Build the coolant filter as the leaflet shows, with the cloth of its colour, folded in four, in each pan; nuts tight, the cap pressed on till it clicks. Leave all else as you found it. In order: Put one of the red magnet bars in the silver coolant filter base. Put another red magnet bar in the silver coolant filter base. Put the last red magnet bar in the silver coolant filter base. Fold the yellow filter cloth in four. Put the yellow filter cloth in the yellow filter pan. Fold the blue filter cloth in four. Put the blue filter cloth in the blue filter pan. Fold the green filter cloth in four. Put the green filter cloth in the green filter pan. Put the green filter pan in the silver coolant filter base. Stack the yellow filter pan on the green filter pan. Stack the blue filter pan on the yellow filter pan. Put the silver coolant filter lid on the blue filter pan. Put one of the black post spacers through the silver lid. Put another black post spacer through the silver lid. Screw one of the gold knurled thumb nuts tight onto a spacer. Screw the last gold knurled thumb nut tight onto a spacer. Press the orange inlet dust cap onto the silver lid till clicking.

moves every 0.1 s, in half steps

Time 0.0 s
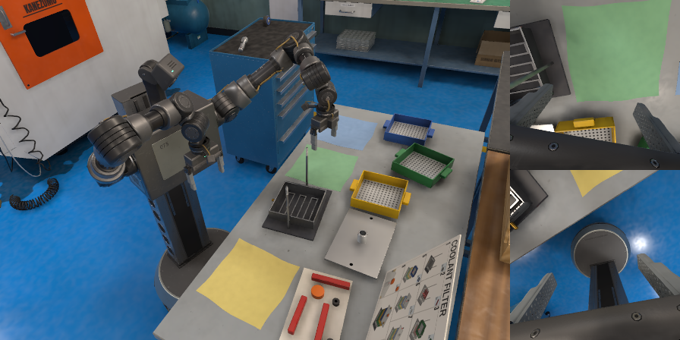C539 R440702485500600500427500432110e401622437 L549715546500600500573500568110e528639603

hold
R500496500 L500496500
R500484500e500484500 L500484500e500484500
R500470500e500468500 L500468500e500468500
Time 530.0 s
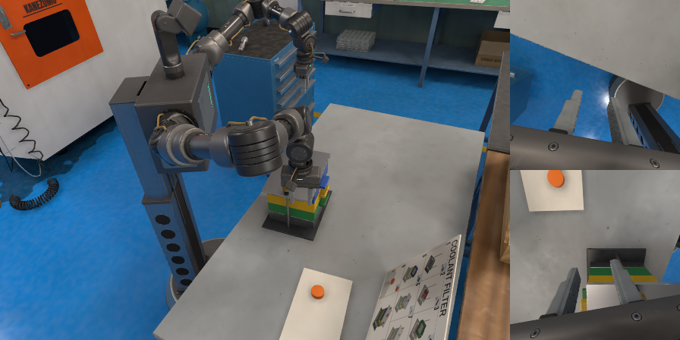C539 R518701448500600500402500517042e489609399 L536693615500600500464500407035e491607653

R524514398500504500500e456526447
R517520396500510500500e454528450
R509526396499514498500e454528454
R503530398497518499503e454530456
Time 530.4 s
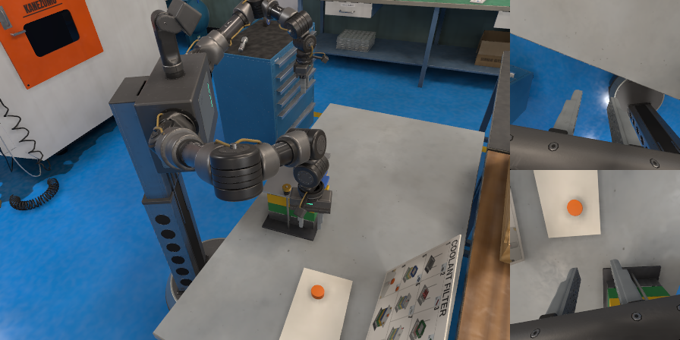C539 R522705426500600501403500523042e480615388 L536693615500600500464500407035e491607653

R497532400498522501500
R494536403498526501500
R492540404499528498500
R488544405499528498500
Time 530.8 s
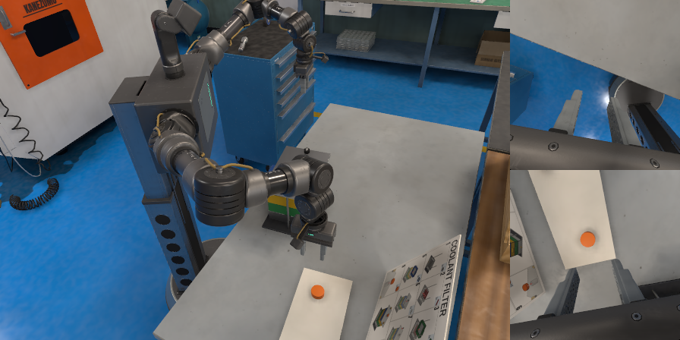C539 R522712408499600500407499538045e471622380 L536693615500600500464500407035e491607653

R488546405500528500500
R489548407498526501500
R490552409498524501500e475544481
R493552414499520498500e481546485
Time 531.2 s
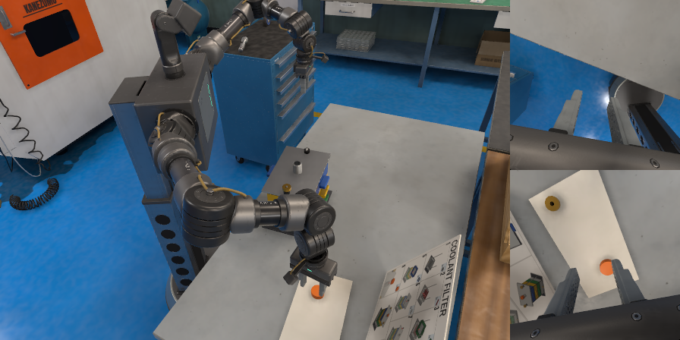C539 R519721388499600500416499555045e464631375 L536693615500600500464500407035e491607653

R493552420499516498500e486540490
R496548428497512499500e494534494
R499542437498508501500e504530499
R501540445500506500500
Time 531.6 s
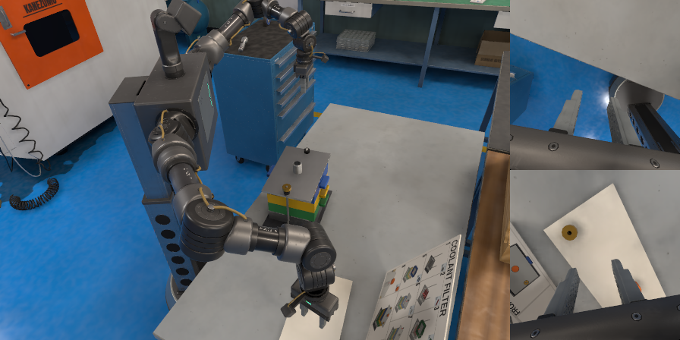C539 R518733370499600500423499564045e463638374 L536693615500600500464500407035e491607653

R503540451
R502540455499502498500e511528503
R499546458
R498550463498502501500
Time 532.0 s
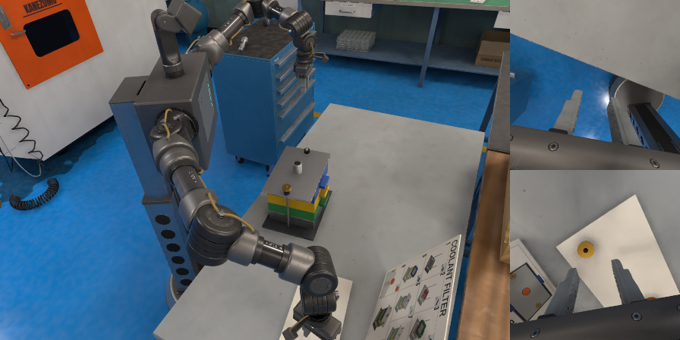C539 R519742361500600501425500566045e466644375 L536693615500600500464500407035e491606653

R500548475498502501500
R503542489
R501536496
R500532500
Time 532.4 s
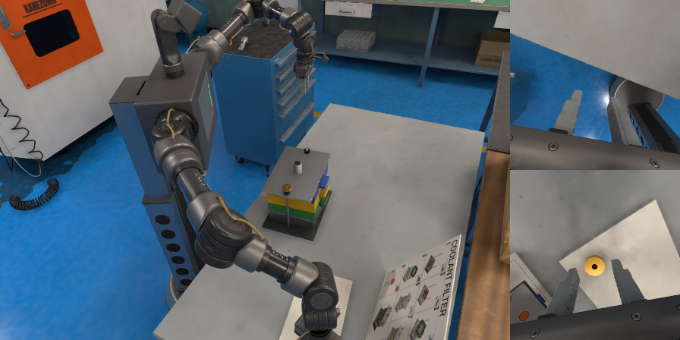C539 R519750357499600500425500566045e470649377 L536693615500600500464500407035e491606653

R498530501
R500528500
R500518500
hold
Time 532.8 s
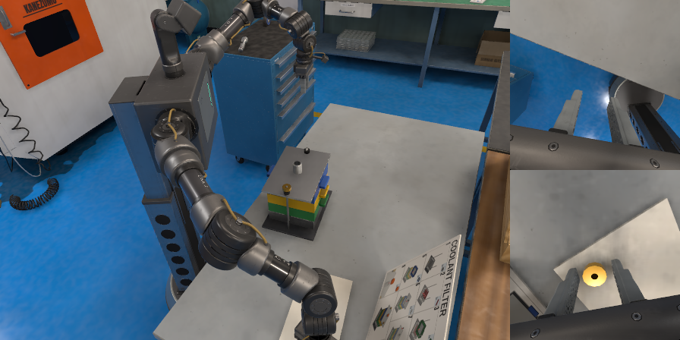C539 R519757357499600500425500566045e471652378 L536693615500600500464500407035e491606653

hold
hold
hold
R500500500500500500460
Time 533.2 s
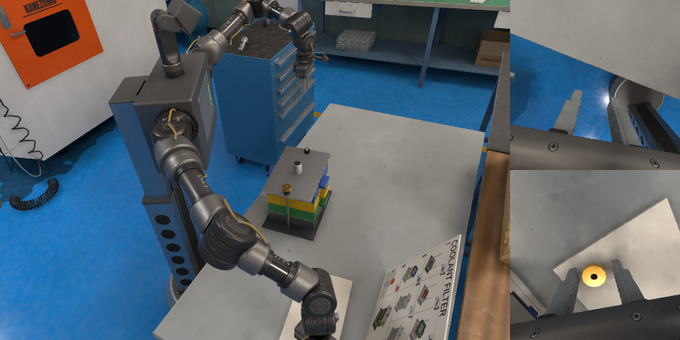C539 R519757357500600500425500566045e471652378 L536693615500600500464500407035e491606653

R500500500500500500460
R500500500500500500460
R500498500500500500463
hold
hold
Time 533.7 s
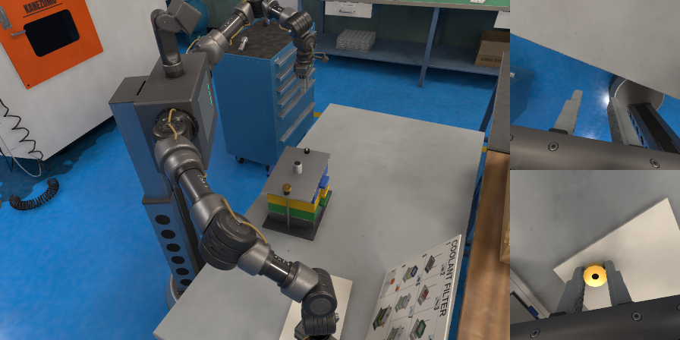C539 R519757357500600500425500566027e471652378 L536693615500600500464500407035e491606653

hold
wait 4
R501484502
R501466504
R501448508
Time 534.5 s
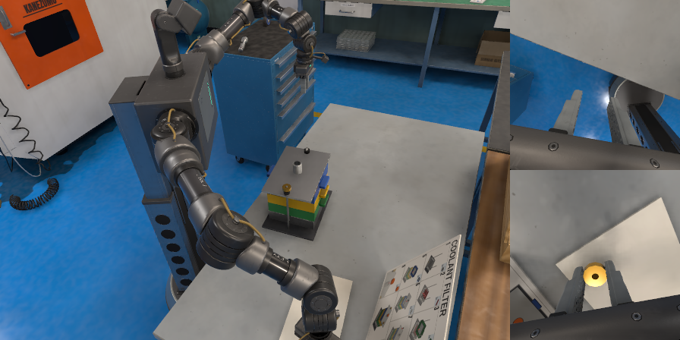C539 R519752358500600500425500566027e470650377 L536693615500600500464500407035e491606653

R500438515
R507432527500498500500
R514430542500494500500
R523430560500488500500
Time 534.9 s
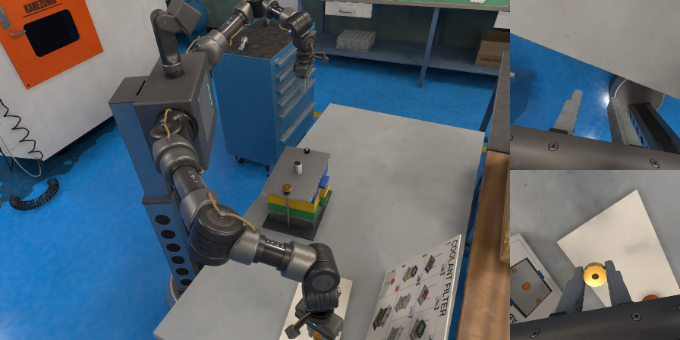C539 R521738364500600500423501564027e466644375 L536693615500600500464500407035e491606653

R532436572501484502500
R537442583501480502500
R540450586500480500500
R541456588502478499500e539470523
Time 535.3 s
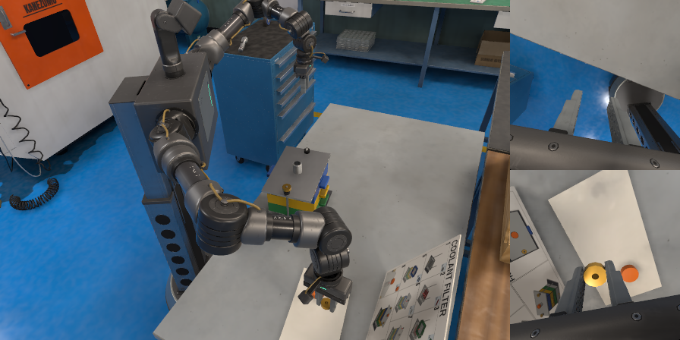C539 R528727381500600499415501553027e470638377 L536693615500600500464500407035e491606653

R542460591503476501500
R542462591501476502500
R543466593500474500500
R543468595500474500500e554464544
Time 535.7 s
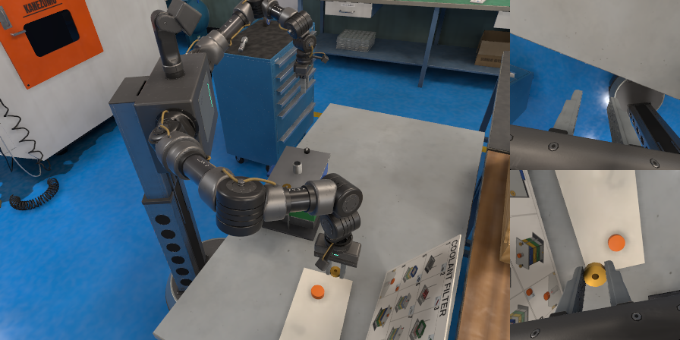C539 R537719400500600500407500536027e480632384 L536693615500600500464500407035e491607652

R541470594502474499500e556462549
R539470595500472500500e555468552
R539472595500472500500e550476551
R537472595500472500500
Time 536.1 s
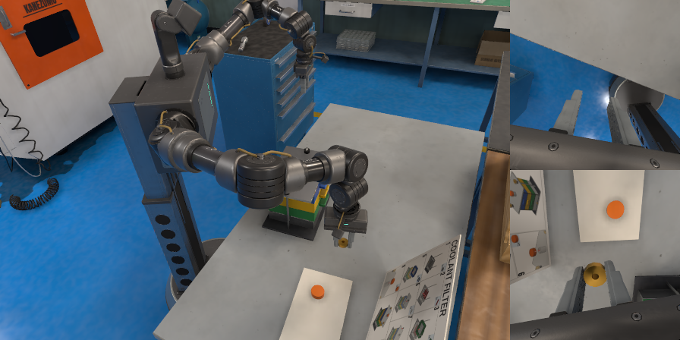C539 R544714418500600500402500520027e492626394 L536693615500600500464500407035e491607652

R536472598502470499500
R534472598502470499500
R529472598500470500500e546468571
R526472599500468500500e541460575
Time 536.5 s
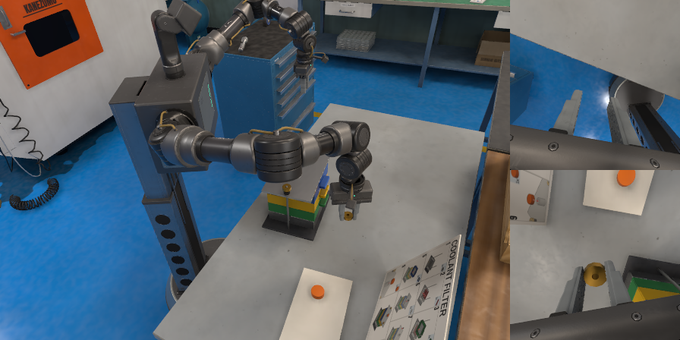C539 R552708441500600500400500495027e502621408 L536693615500600500464500407035e491607652

R520470601500466500500e535462575
R516470602500464500500
R512470601500464500500
R508472603502464499500
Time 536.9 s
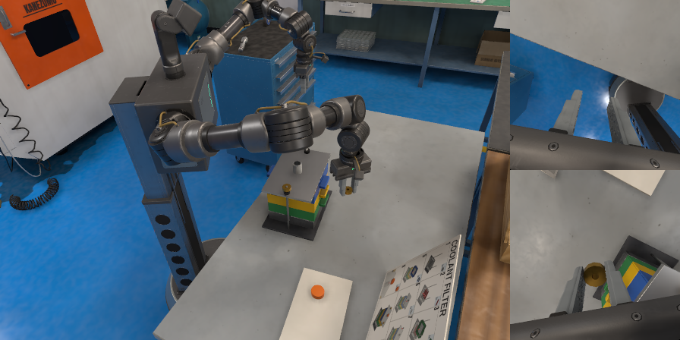C539 R555702462500600499405500470027e509614424 L536693615500600500464500407035e491607652

R505474601502464499500
R502474604500464500500
R497476602500464500500
R492478599500462500500
